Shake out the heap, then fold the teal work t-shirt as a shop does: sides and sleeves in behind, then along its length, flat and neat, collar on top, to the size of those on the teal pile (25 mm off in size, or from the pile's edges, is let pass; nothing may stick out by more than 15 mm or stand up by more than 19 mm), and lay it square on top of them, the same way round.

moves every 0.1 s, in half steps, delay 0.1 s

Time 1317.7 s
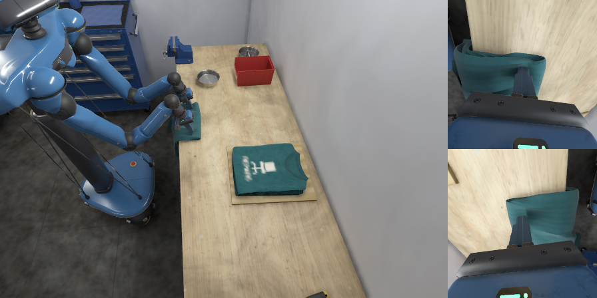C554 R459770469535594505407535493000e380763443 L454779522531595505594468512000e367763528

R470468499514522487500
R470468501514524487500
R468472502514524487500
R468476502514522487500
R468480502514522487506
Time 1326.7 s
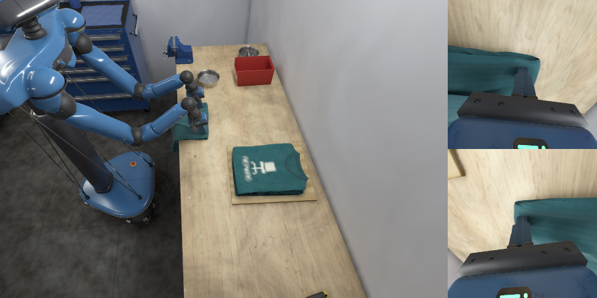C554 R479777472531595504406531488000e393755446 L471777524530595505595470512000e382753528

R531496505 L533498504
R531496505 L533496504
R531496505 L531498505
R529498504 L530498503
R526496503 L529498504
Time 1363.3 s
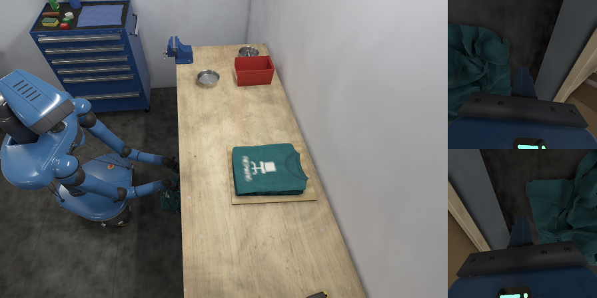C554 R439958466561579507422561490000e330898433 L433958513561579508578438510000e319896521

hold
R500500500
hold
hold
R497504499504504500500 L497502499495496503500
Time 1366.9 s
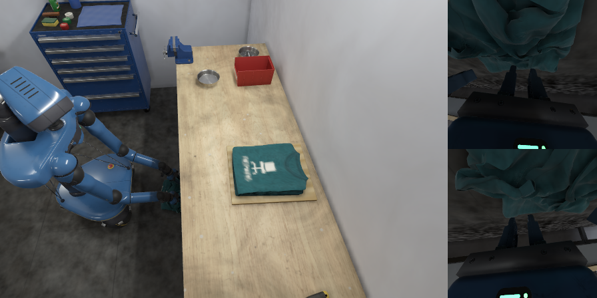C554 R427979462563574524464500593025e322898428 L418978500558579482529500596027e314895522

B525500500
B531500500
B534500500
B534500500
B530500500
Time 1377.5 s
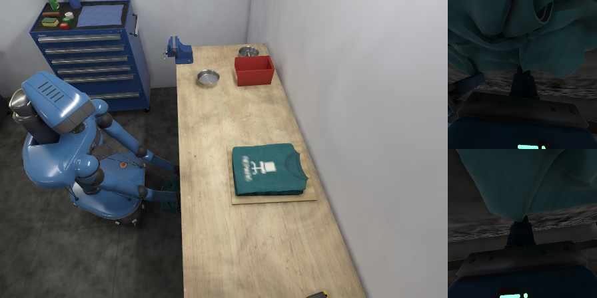C554 R461992467570568522471500596003e364897437 L446992501560578482529500596003e348898523

hold
hold
hold
hold
B497500500
B486500500
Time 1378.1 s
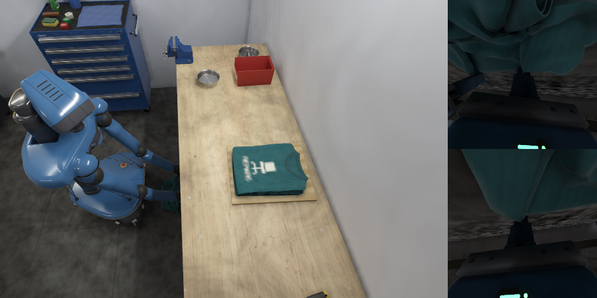C554 R461991467570568522471500596003e364896437 L446991501560578482529500596003e347897523

B471500500
L500494500499498498500 B459500500
B456500500
B462500500
B476500500
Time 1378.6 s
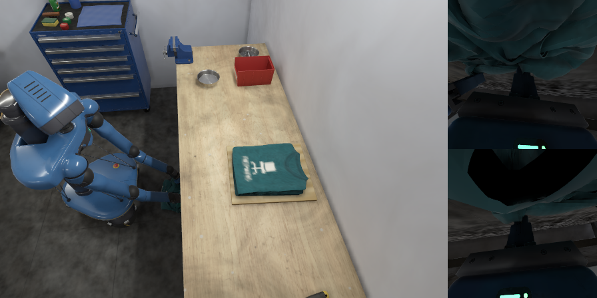C554 R443991464570568522471500596003e344896434 L428990498561577482529500596003e328897520

hold
hold
hold
hold
hold
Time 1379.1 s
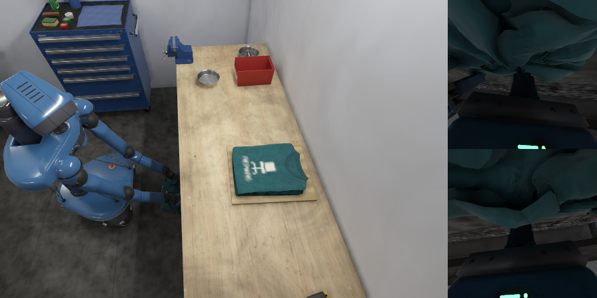C554 R439991464570568522471500596003e343896434 L424991498560578482529500596003e326897520

hold
hold
hold
R500498500 L500498500
R500488500e500490500 L500488500e500490500
R500474500e503474501 L500474500e500474500
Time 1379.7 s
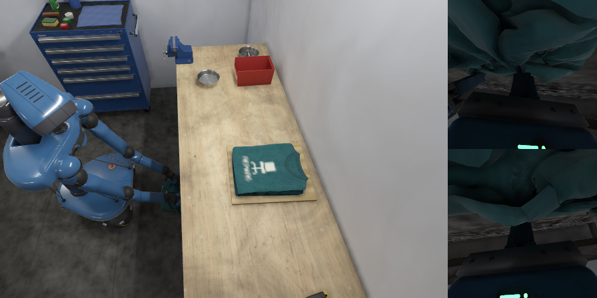C554 R439991464570568522471500596003e342896434 L424990498560578482529500596003e326897520

R500460500e500462500 L500462500e500462500
R500452500e488466497 L500452500e494462501
R500448500e482470495 L500448500e487466502
R500450500e487468495 L500452500e492464502
R500458500e495462498 L500458500e498462501
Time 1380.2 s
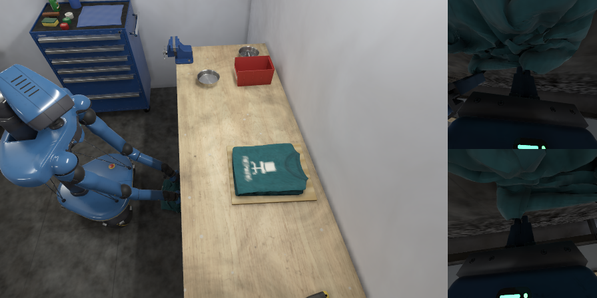C554 R439979464570568522471500596003e340888433 L424978498560578482529500596003e324889520

R500464500e504458500 L500464500e502460499
R500462500e504458500 L498464501e502460499
R500458500e500460500 L500458500e500460500
R500458500e497460499 L500456500e498460501
R500460500e503458501 L500460500e500460500
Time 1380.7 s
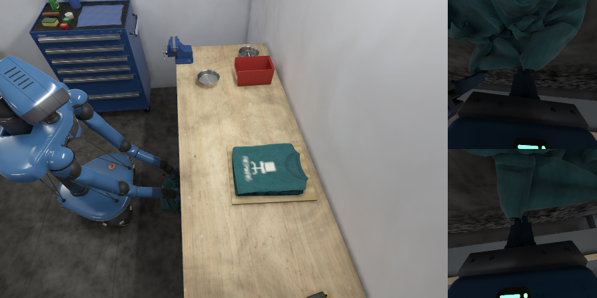C554 R439968464570568522471500596003e339877433 L424967498561577482529500596003e324878520

R500460500e503458501 L500462500e502458499
R500462500e505456502 L500462500e504456500
R500472500e523446506 L500470500e514452497
R500486500e521464506 L500486500e513468498
hold
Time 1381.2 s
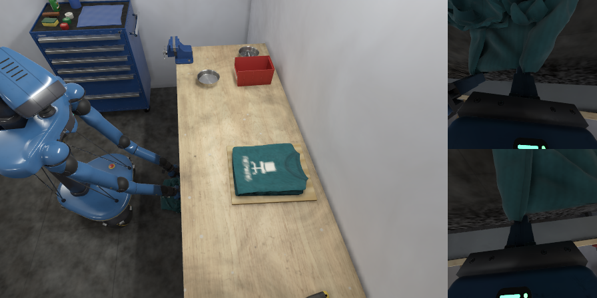C554 R439958464570568522471500596003e342864434 L424958498561577482529500596003e325866520

hold
hold
hold
hold
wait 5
R494488501 L496488502499500498500
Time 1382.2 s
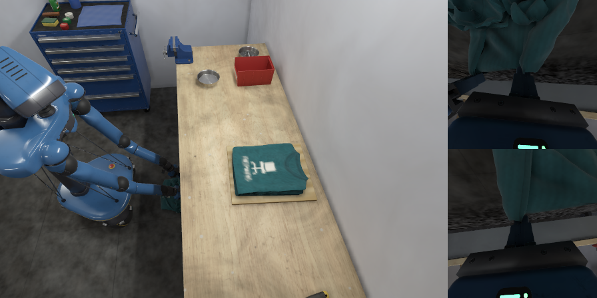C554 R439959464570568522471500596003e342863434 L424958498560578482529500596003e326865519

R487474502501498497500 L493474504498498496500
R479458502 L489460505498498492500
R474448502502498495500 L485450505497498490500
R472444502502498495500 L481446507497498490500
R474444502502496495500 L483444506497498490500
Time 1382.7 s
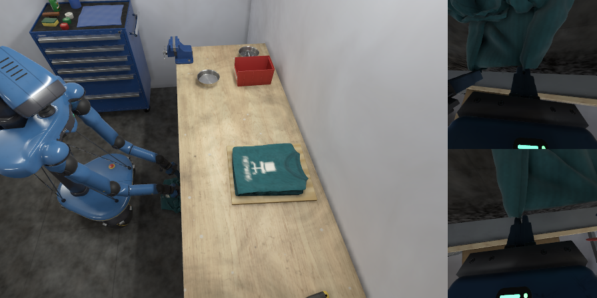C554 R434949464571567523469500595003e327871430 L421949499565574481527501596003e314870522

R473444500500496496500 L483444506498498492500
R472444498500498496500 L482446509498498492500
R473444500502496495500 L482446509498498492500
R473446500502494495500 L481446507498496492500
R474446497503496496500 L481444507498496492500
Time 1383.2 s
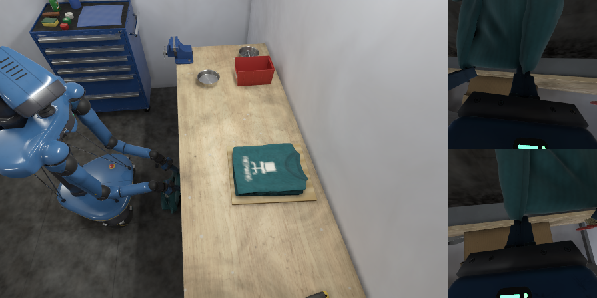C554 R426934464573563526466500594003e311875425 L416934501571568481525500597003e299875524

R474444497501496497500 L481444507498498492500
R473444500501494497500 L482444509498498492500
R475446499502494495500 L480446510498498492500
R479458497 L484456508499498494500
R486470498501498497500 L489470505500498496500
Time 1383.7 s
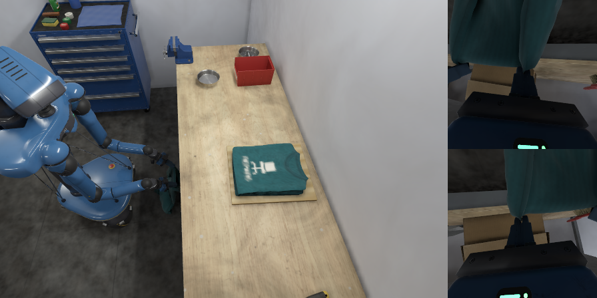C554 R418919463574560531462500592003e300876421 L411919503576563482523500597003e288876526

R493484499 L495484503
hold
L501498502
hold
hold
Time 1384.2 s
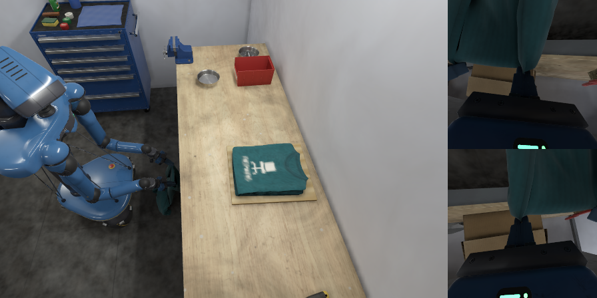C554 R417916463574560531461500592003e298876420 L410916504577562482523500597003e286876526

hold
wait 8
R500498500
R499494498 L497496504500498500500
R500492496 L497492508
R499492494498502501500 L498490510500496500500
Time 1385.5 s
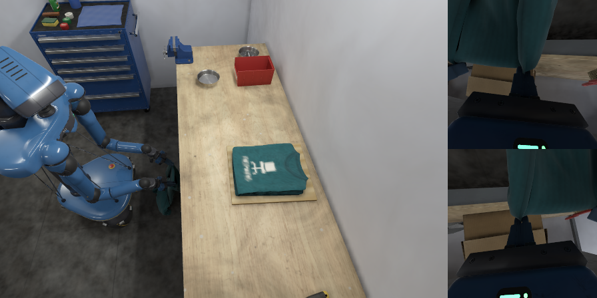C554 R417915463574560531461500592003e298876420 L409915504577562483522500598003e285876526

R498492492 L500490509
R498490492500502500500 L498490510499496498500
R499490494 L498490510
R499490494499502498500 L499492512502496499500
R500492491 L499492512
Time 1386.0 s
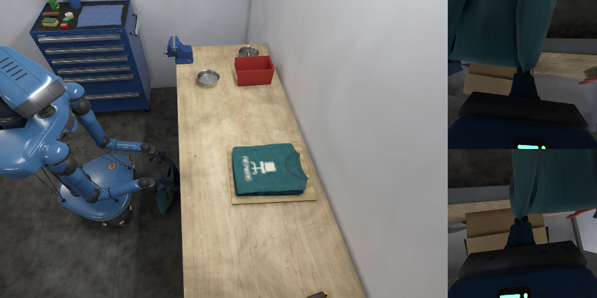C554 R417913462574560531462499593003e297876420 L409913506578561484520501598003e284876527

R500500500500500500500 L500500500500500500500
L501504497500500500500
R501502497
hold
hold
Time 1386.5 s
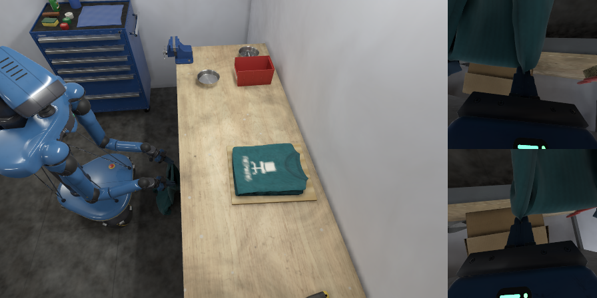C554 R417913462574559531463499593003e297876420 L409913506578561484519501598003e284876527

R501500497497502499500 L500498504
hold
R499498498
L499500503
hold
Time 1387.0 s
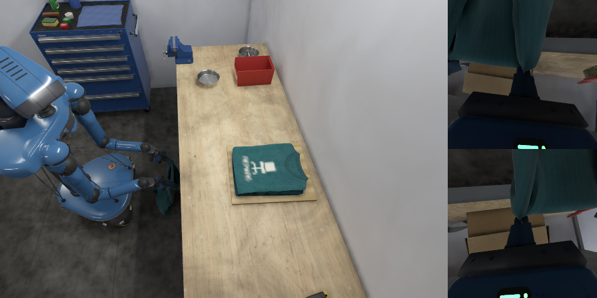C554 R417913462575559530463499593003e297876420 L409913506578561484519501598003e284876527

hold
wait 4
R500500496 L500500504502498499500
R501500493498502501500 L499498507502496499500
R500498491498504501500 L498496510503494501500
R500496491498504501500 L498496510503494501500
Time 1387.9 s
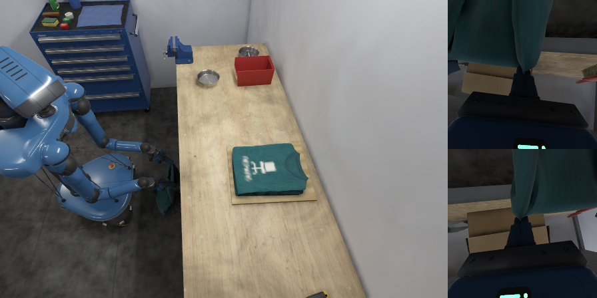C554 R417912461575560529464499593003e297876420 L409913507578561485518501598003e284876527

R500496491496504500500 L499496512503494501500
R501496488496506500500 L499496512503494501500
R501496488 L500496513502494499500
R501496488498506501500 L498496514502492499500
R500496487 L498496514504492500500
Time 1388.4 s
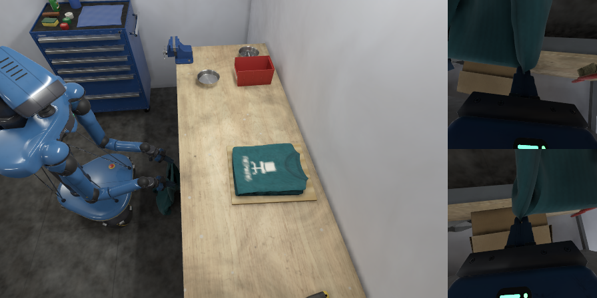C554 R417911460575560527467499594003e296876420 L409912508579560488514501599003e284876527

R500502500497500499500 L501502497500502500500
hold
hold
hold
hold
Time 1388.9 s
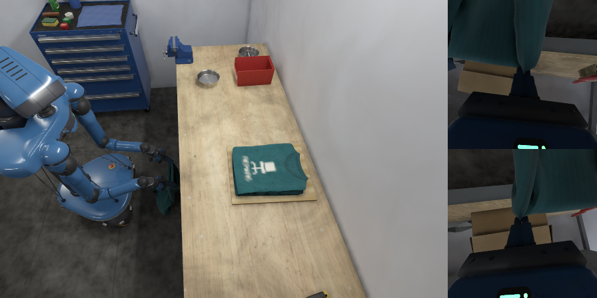C554 R417912461575560526468499595003e296876420 L409912507579560487515502599003e284876527

hold
hold
hold
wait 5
R499484498497504499500 L498480505
R498462505496502497500 L496458506504498498500
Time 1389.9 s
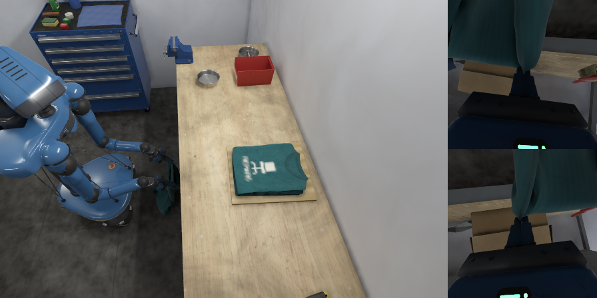C554 R417912461575560526468499595003e296876420 L409912507579560487515502599003e284876527

R495438513 L496436506505496496500
R494420516498498496500 L496422506504496494500
R493412517499496494500 L495414504502496495500
R494412516499496494500 L495410503502496495500
R495410512501498493500 L495408503503498492500
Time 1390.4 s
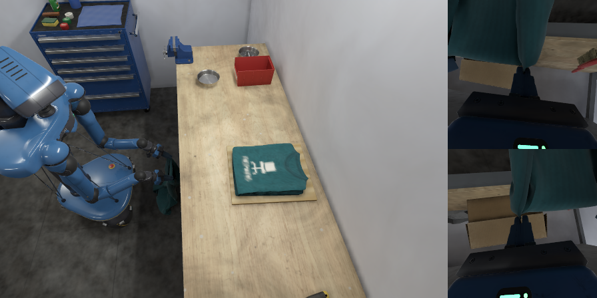C554 R415895465577558527467501594003e297876420 L408894508581557489513500599003e283876527

R493408508502498490500 L495408503500500491500
R492408506504500489500 L495408503499500489500
R494408505504500489500 L495408504499498489500
R494408505504500489500 L494408505499498489500
R494408505504500489500 L493408504499500489500
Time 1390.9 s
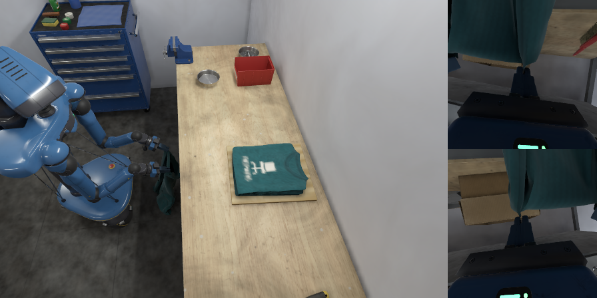C554 R413870467581551529466501594003e300876421 L407870509586550490512499599003e286876526

R495410503502500490500 L495408503499500489500
R495408503502500490500 L496408502499500489500
R495410504504500489500 L496408502499500489500
R497410504503500492500 L496410502499500489500
R496410502503500492500 L496410502500500491500
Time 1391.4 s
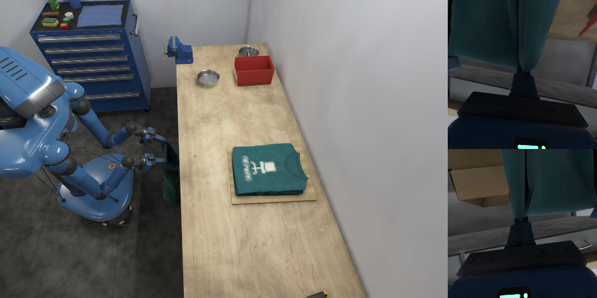C554 R411845468586542530466502594003e309875425 L405844509590541489512499599003e295875525

R496412502503500492500 L498412501500500491500
R498428501501500493500 L497428499499498494500
R498450501502500495500 L497450499500498496500
R500474500 L500472500
R500490500 L500490500499500498500
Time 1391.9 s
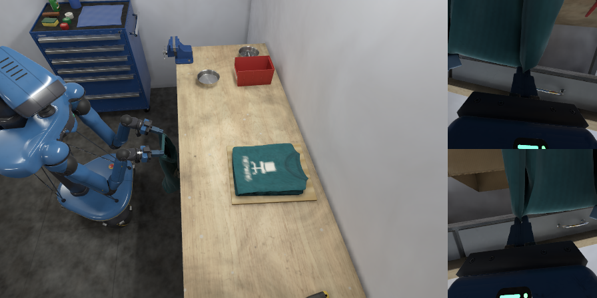C554 R411825468588535531466502594003e322872432 L404824509593535490511499599003e309872522

hold
hold
hold
hold
hold
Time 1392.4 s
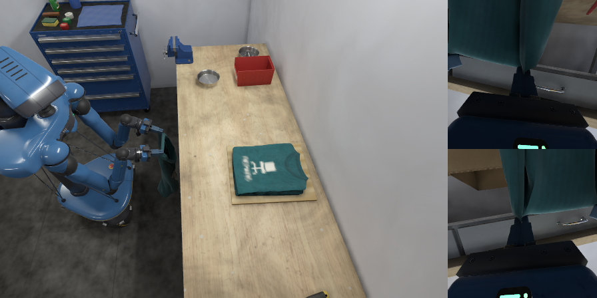C554 R411823469588535531466501594003e323872433 L404823509593534489512499599003e310872522

hold
L500498500
R499494498 L500492500
R499486498e500486500 L500486500e500486500
R500478500e497478499 L499480503e496478502
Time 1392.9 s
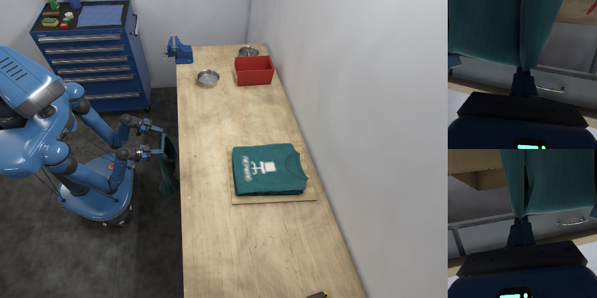C554 R411823468588535531466501594003e323872433 L404822509593534489512499599003e311871522

R498474501e496472497 L498474501e495472503
R498470501e497468499 L500470500e498468501
R500462500e499462498 L500462500e500462500
R500456500e503458501 L498456501e502458499
R499452498e507456501 L498450501e506456499
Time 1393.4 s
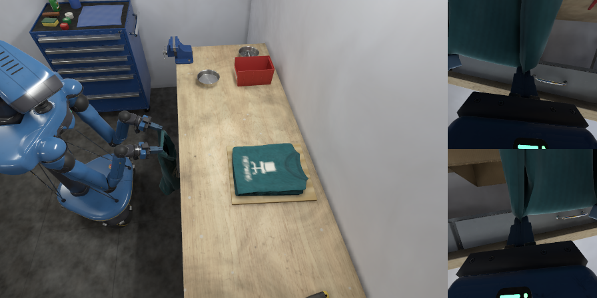C554 R411815469588535531466501594003e323863433 L404814509593535489512499599003e310863522

R499450498e509456505 L500450500e511456499
R500452500e508458503 L500454500e508458498
R500458500e503460501 L500458500e502460499
R500460500e499460498 L500460500e500460500
R500460500e499460498 L500458500e498460501
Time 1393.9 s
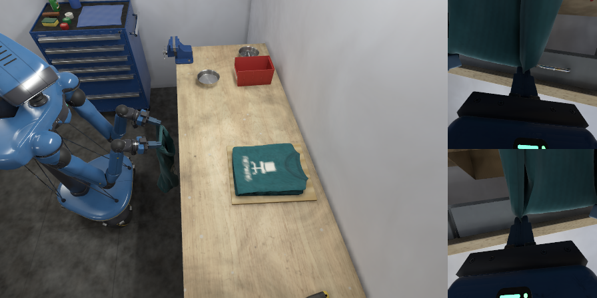C554 R411802469588535531466501594003e325852433 L404802509593535489512499599003e312852522

R500460500e499460498 L498458501e498460501
R499458498e500460500 L498458501e500460500
R499460498e499460498 L500460500e498460501
R500458500e500460500 L500458500e500460500
R500460500e500460500 L498460501e498460501
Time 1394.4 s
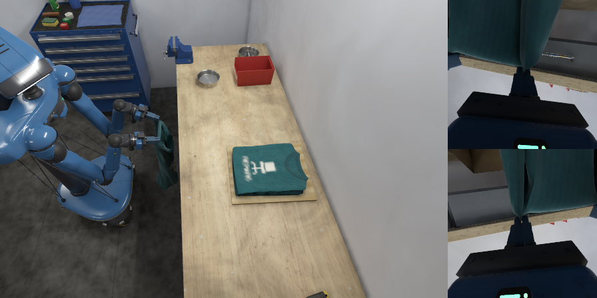C554 R411791468588535531466501594003e324840433 L404790509593534489512499599003e312840522

R500458500e503460501 L499458503e503460501
R500458500e502460499 L501458502e503460501
R499460498e499460498 L500458500e500460500
R497460499e497460499 L500460500e498460501
R498460501e497460499 L498460501e498460501
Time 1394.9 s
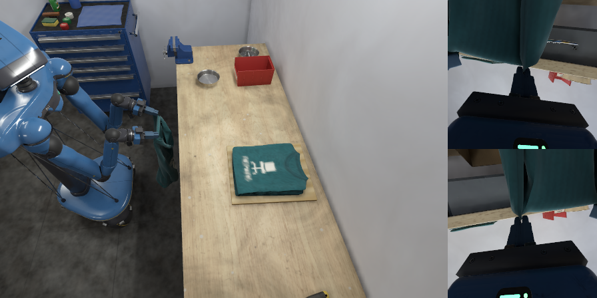C554 R411780468588535531466501594003e325829433 L404779509593535489512499599003e312829522

R500458500e503458501 L498458501e500460500
R500458500e502460499 L500458500e502460499
R499458498e500460500 L500458500e500460500
R499460498e499460498 L500460500e498460501
R500460500e497460499 L498460501e498460501
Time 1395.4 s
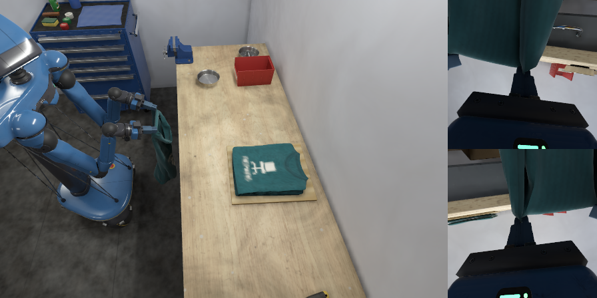C554 R411769468588535531466501594003e325818433 L404768509593535489512499599003e312818522

R500458500e500460500 L498458501e500460500
R500458500e500460500 L498458501e500460500
R499458498e502460499 L500458500e502458499
R499460498e499460498 L500460500e500460500
R500458500e500460500 L500458500e500460500
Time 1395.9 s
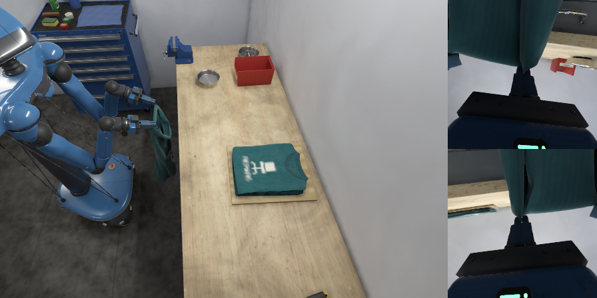C554 R411757468588535531466501594003e325807433 L404757509593535489512499599003e312807522

R498458501e500458500 L498456501e500458500
R498458501e500458500 L498458501e500458500
R500460500e500460500 L500460500e500460500
R500460500e500460500 L500460500e500460500
R499460498e499460498 L500460500e498460501
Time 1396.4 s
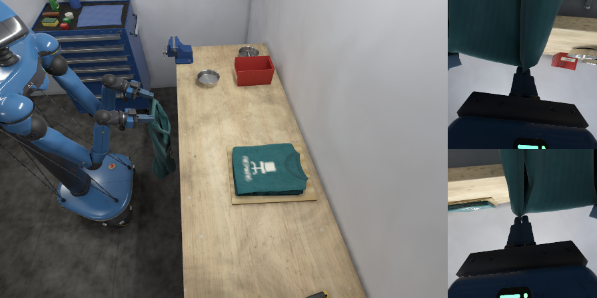C554 R411745469588535531466501594003e325793433 L404744509593535489512499599003e312793522

R499458498e500460500 L498458501e500460500
R499458498e502460499 L498458501e500460500
R500460500e499460498 L500460500e498460501
R500460500e497460499 L500460500e498460501
R498460501e500460500 L498458501e500460500
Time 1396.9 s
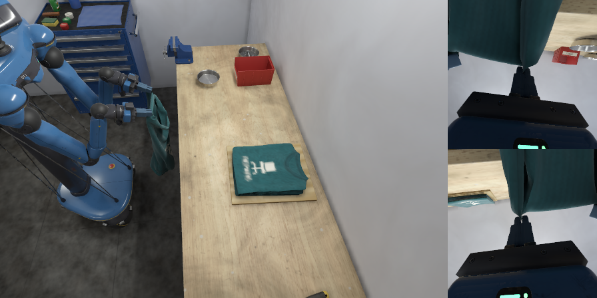C554 R411735468588535531466501594003e324785433 L404735509593534489512499599003e312784522

R497460499e499462498 L498460501e500462500
R499464498e496462495 L500466500e494462501
R500472500e488464493 L500472500e486464503
R500480500e491474495 L498478501e490474503
R499486498e497486499 L498486501e498486501
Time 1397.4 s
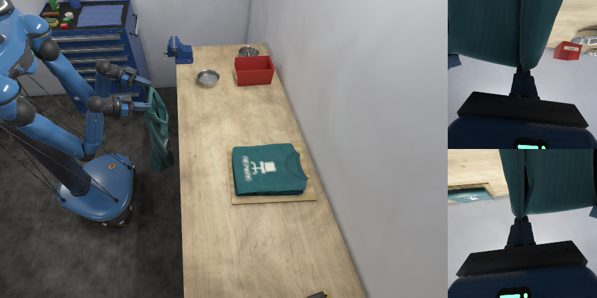C554 R411725469588535531466501594003e322773432 L404724509593534489512499599003e310773522

R500490500e503494501 L500492500e502494499
hold
hold
hold
L498496501
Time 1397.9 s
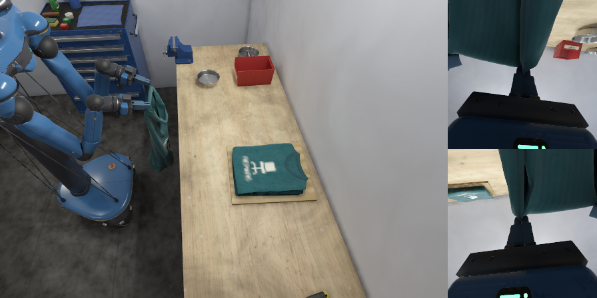C554 R411724469588535531466501594003e323772433 L404723509593535489512499599003e310772522

hold
hold
hold
hold
hold
hold
